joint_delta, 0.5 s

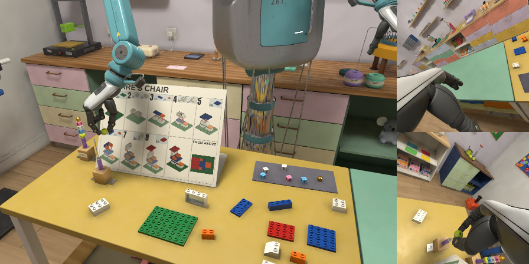R joints -10 94 -39 93 39 -49 124, 253 -667 189, 0 0 -100, 13 -99 0, 5, tips 16 33 124, 16 62 125, 7 44 63. L joints 47 44 -55 134 32 -98 66, 400 171 349, 0 0 -100, -100 0 0, 96, tips 15 12 123, 21 -106 124, 4 -106 125. Torso joints 523. Base. Camera 1033 -637 580, -83 27 -49, 32 95 -2

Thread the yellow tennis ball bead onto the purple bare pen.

R488519476442541565485495t500508498i501492498m500500500 B500500500
